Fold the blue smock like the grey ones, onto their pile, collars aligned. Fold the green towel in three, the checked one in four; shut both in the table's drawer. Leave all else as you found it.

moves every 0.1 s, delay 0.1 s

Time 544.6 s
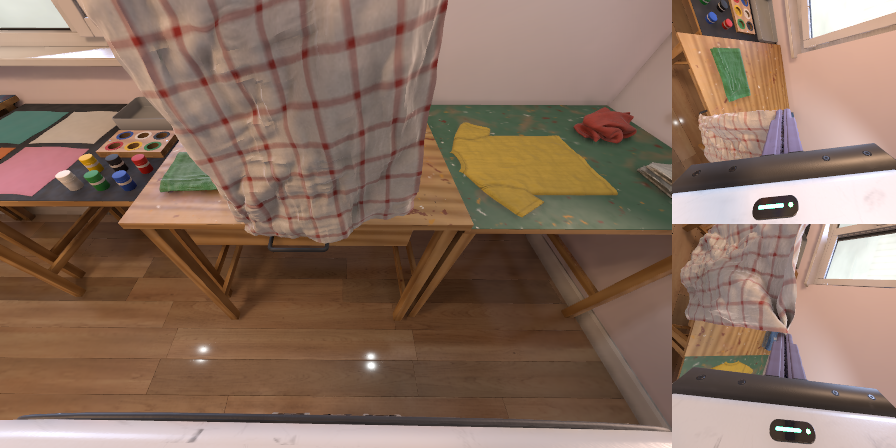C551 R522477330471558576483418555002e602476254 L433478331501558582501418558002e381488250

hold
hold
R502505500 L502504500
R504512501499501499500 L504509501499500500500
R506519502499502498500 L506514501
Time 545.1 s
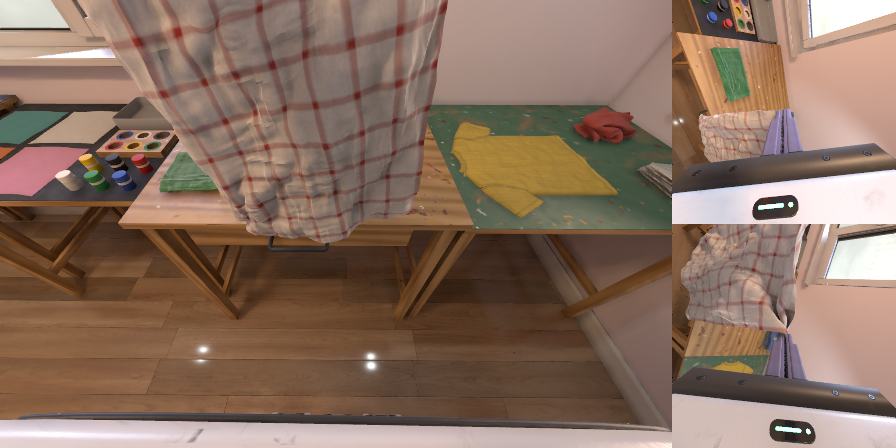C550 R522478330471558576483418555002e602476254 L433478331501558582501418558002e381488250

R507524502499503497500 L507519501498500500500
R509530501498504497500 L509523502497500500500
R510535502497504497500e508506499 L511527502497500500500
R511538503498504496500e508506499 L512529502497500500500
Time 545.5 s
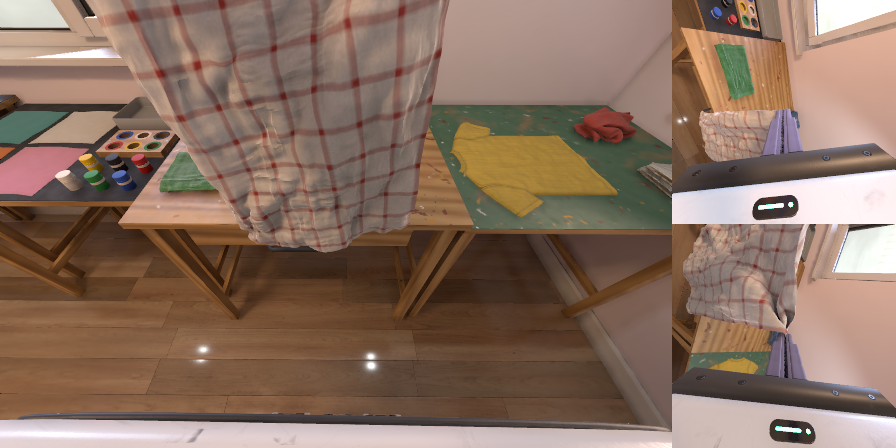C550 R525489331476560576482420557002e605479254 L436486332501560580501420560002e380489252

R511538502498504496500e507507500 L512530502497500500500
R512538501497504496500e506507502 L512530502497500500500
R512538502497504496500e506507503 L512529502497500500500
R512538502497504497500e505506503 L512529502497500500500
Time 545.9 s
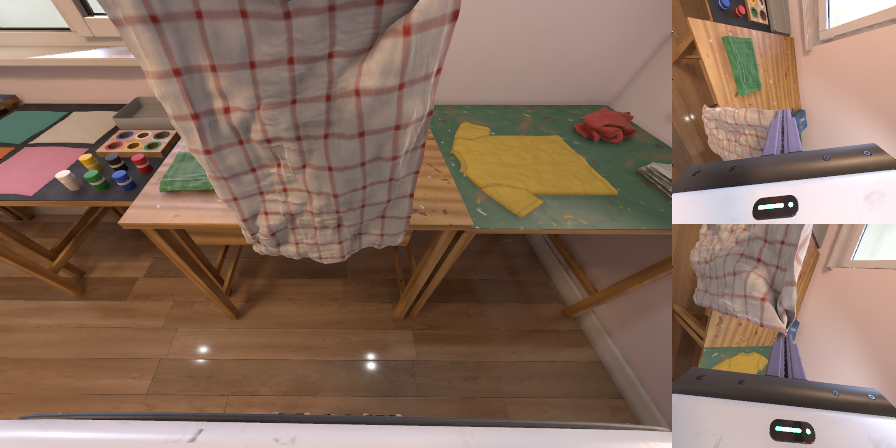C551 R531507332485564576481423561002e609483254 L442501333500564577500423564002e380492255

R511538501497504497500 L511529502497500500500
R511538501497504497500 L511529502497500500500
R511538501497504498500 L511529502497500500500e503501506
R511538501497504498500 L511529503496500500500e504500506
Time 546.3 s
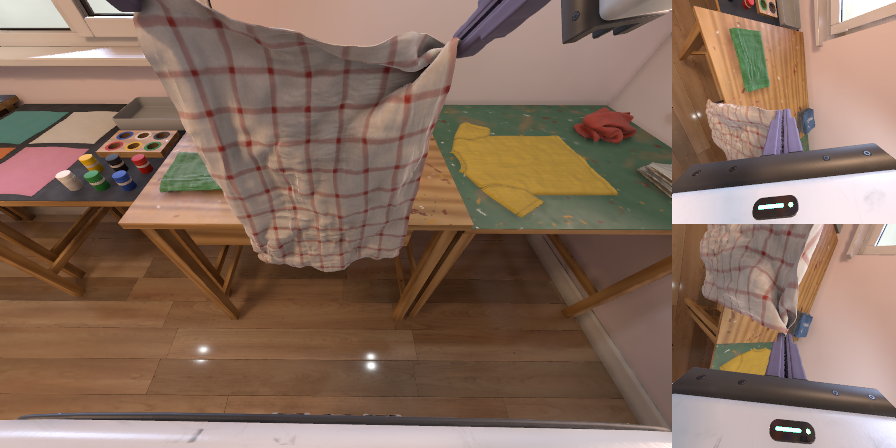C550 R535522333492567574481426565002e610485256 L446512334500566575500425566002e380493258

R511538501497504497500 L511529503497500500500
R510537502496504498500 L510531504497500500500
R508537503495503498500e499505509 L508532506496500500500
R507536505494502499500e498505510 L506533509493500500500
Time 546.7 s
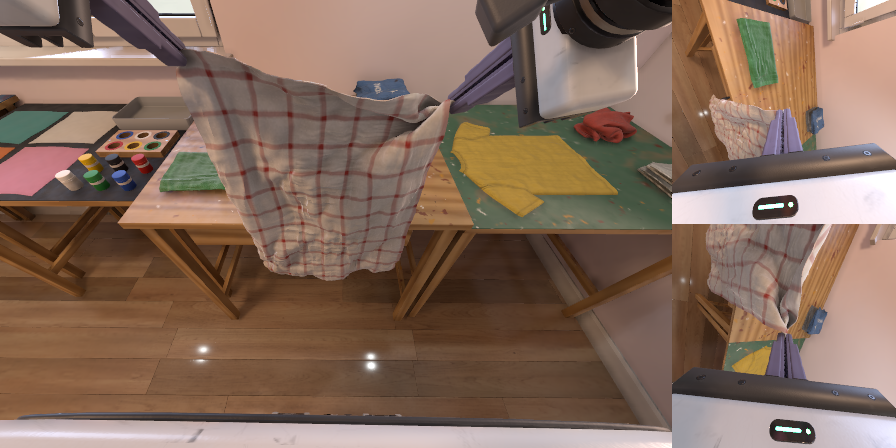C550 R540538334498570571483430569002e611489260 L451525335500570572500428570002e382493261

R505535507493501500500 L504534511492500500500
R503535508491501501500 L503535513492501500500
R502534508491501501500 L503535515491500500500
R502533508491501500500 L502535515491500499500e508507515
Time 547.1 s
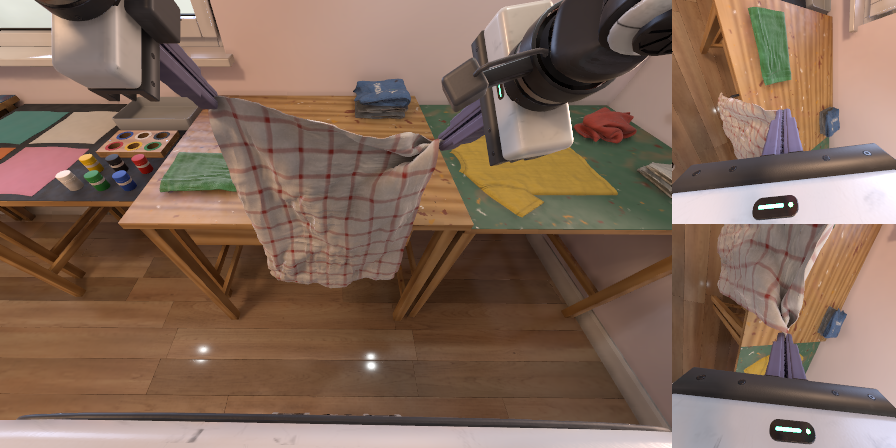C550 R542554336500578563484438577002e611492265 L453540340500577563501437577002e384497268

R503533509492501500500 L502536514492500500500
R502534509492500501500e495509513 L502536514492500500500
R502534509492500501500 L503536515492500500500
R502532509492501501500 L502535516492500500500
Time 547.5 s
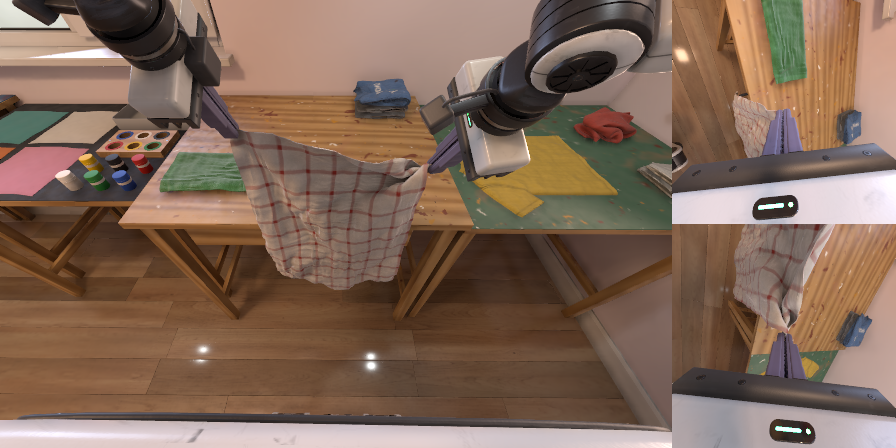C550 R543569340501585552485448584002e608497272 L454556347500585552500448585002e388500275

R502532509491501501500 L502535516492500500500
R501530510492501501500 L501534517493500499500
R501528511493501500500 L501534517493500499500e512512515
R500526512494501500500 L500533518494500500500e514511515
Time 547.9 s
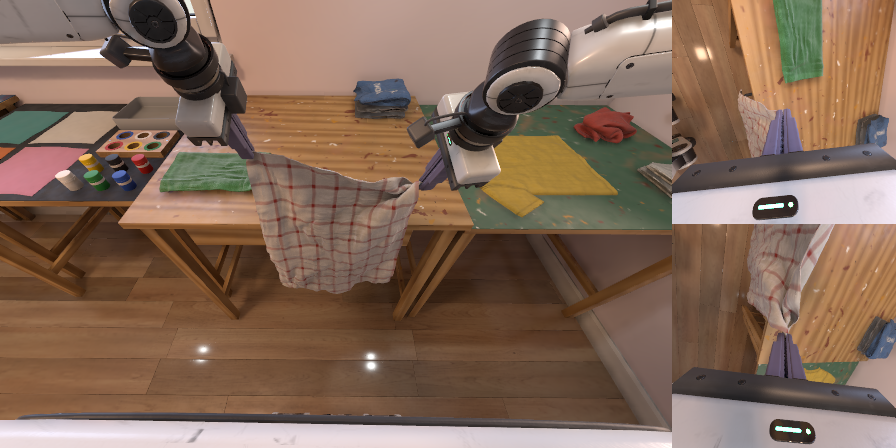C551 R544583345500591541487459590002e605503278 L455572354500591542500458591002e393507283

R501525513494501501500 L500532520495500500500e515514516
R500524513494501501500 L500532520494500500500
R500524513495502501500 L501532520494501500500
R500524513495502500500e487511513 L501532520495500500500
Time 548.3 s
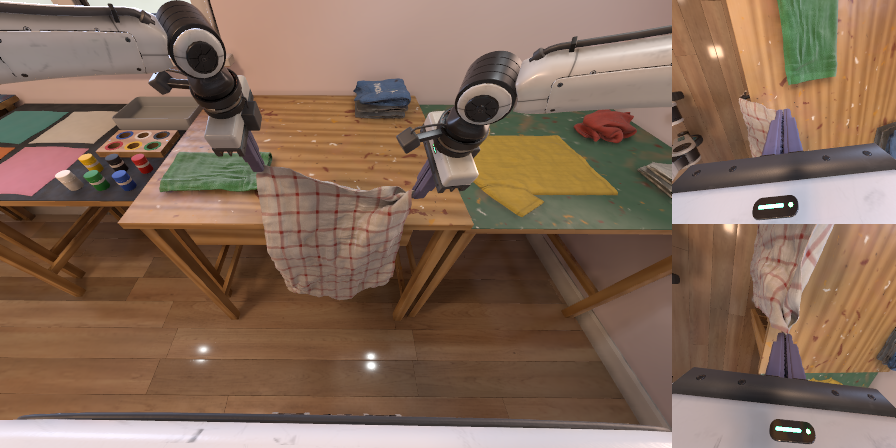C550 R544595350500595532489468594002e601508285 L455586362500595532500468595002e400513290

R500524513494501500500 L500531519495500500500
R500520512495501501500 L500528517495500500500
R500517509496501501500 L500523514496500500500
R500512507497501500500 L500516510498500500500
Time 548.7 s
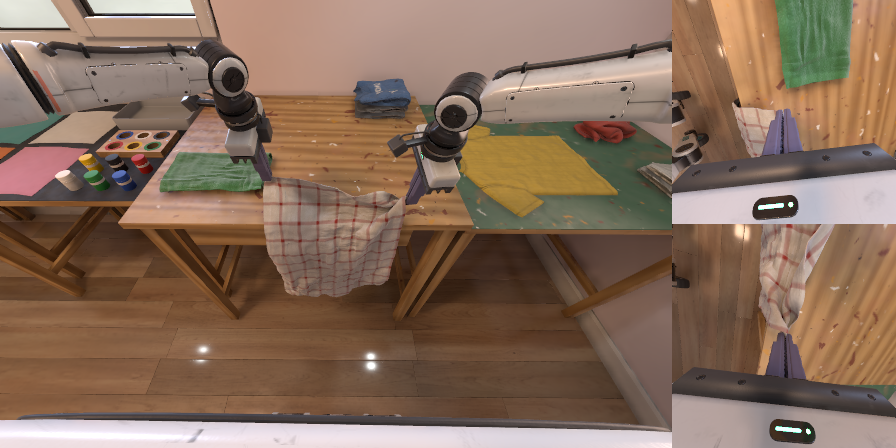C551 R544605355500597524491477597002e595515291 L455600370500597523500477597002e409522297

R500508505 L500511507499500500500
R500504502 L500506504
L500502501
L500500500
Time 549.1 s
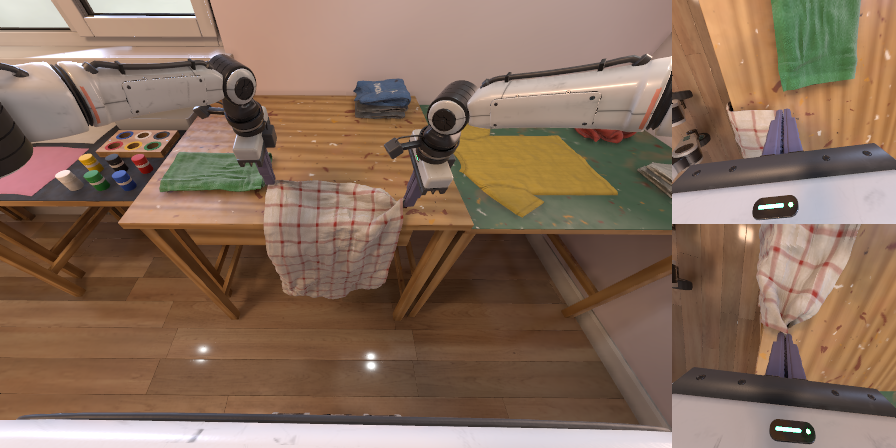C551 R544609358500598521492479597002e593518293 L455605374500598521500479598002e413526299

R500500500
hold
hold
hold
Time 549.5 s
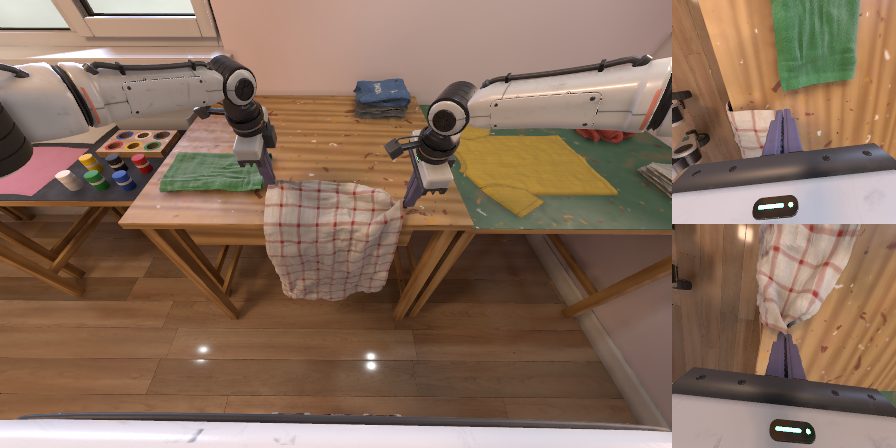C551 R544609358500598521492479597002e593518293 L455606374500598521500479598002e413526299

hold
hold
hold
hold
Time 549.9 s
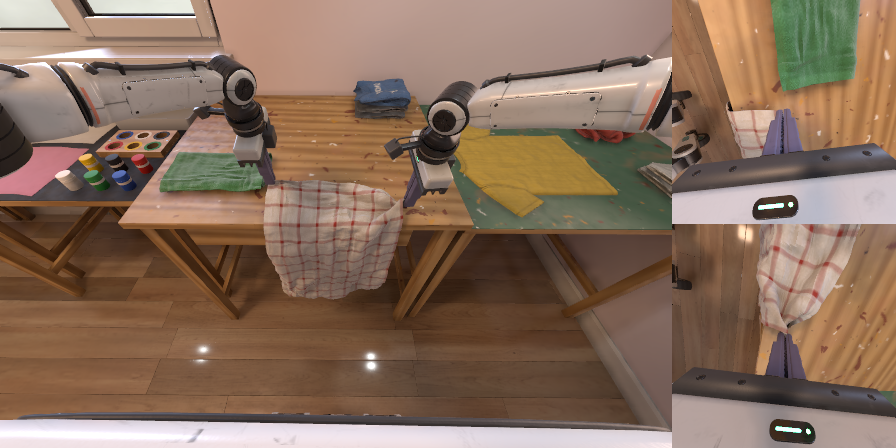C551 R544609358500598521492479597002e593518293 L455605374500598521500479598002e413526299

hold
B501500500
B508500500
B520500500
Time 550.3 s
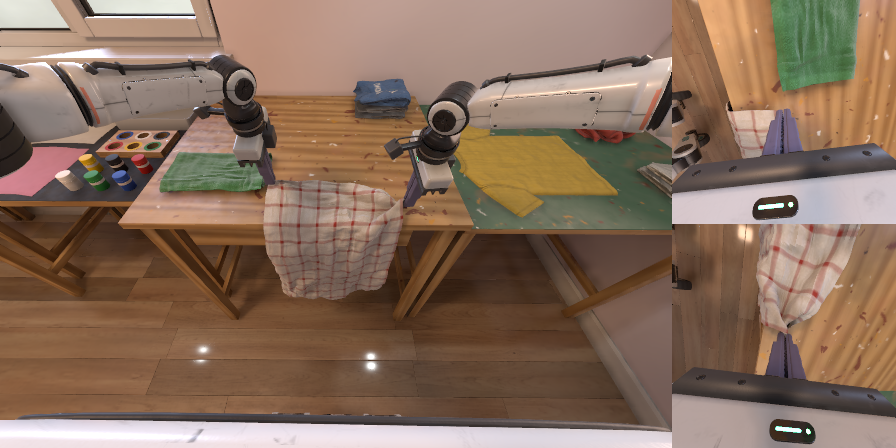C550 R544609358500598521492479597002e593518293 L455605374500598521500479598002e413526299

B533500501
B544500501
B553500501
B559500501
